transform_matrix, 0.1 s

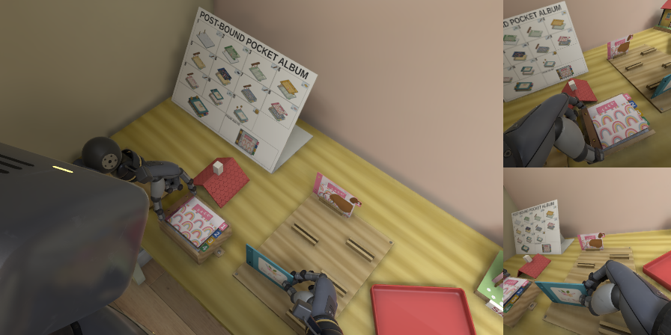R 390 -119 70, 21 73 -65, 96 -27 1, 0, tips 15 39 124, 23 51 125, 6 52 125, -10 43 56, -22 41 51. L 438 190 79, -18 -33 -92, -96 25 10, 56, tips 15 0 125, 15 -96 125, 7 -45 63, -10 -43 56, -22 -42 51. Base. Camera 61 -177 896, 54 26 -80, 45 -89 2
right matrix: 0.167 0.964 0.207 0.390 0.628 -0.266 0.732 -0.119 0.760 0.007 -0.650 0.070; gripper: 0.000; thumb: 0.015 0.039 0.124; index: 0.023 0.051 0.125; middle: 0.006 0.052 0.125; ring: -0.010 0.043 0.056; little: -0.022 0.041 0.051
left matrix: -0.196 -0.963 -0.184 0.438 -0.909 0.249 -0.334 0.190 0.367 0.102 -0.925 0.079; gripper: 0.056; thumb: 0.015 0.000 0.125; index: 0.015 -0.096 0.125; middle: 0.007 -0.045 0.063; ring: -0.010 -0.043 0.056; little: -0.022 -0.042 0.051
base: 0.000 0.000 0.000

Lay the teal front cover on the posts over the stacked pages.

right matrix: 0.195 0.964 0.183 0.391 0.625 -0.266 0.734 -0.115 0.756 -0.028 -0.654 0.088; thumb: 0.017 0.050 0.119; index: 0.022 0.044 0.123; middle: 0.006 0.047 0.123; ring: -0.010 0.044 0.056; little: -0.021 0.041 0.051
left matrix: -0.196 -0.963 -0.184 0.438 -0.909 0.249 -0.333 0.190 0.367 0.102 -0.925 0.079; gripper: 0.057; thumb: 0.015 0.002 0.125; index: 0.015 -0.097 0.125; middle: 0.007 -0.045 0.062
